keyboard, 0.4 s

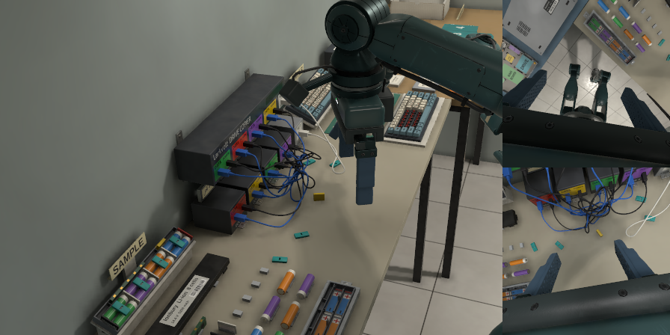R 157 667 1254, -45 87 21, 42 0 91, 80. L 108 450 711, 0 100 0, -6 0 100, 110. Base. Camera 915, -4 52 85, 100 7 0

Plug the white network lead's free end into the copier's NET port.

esc
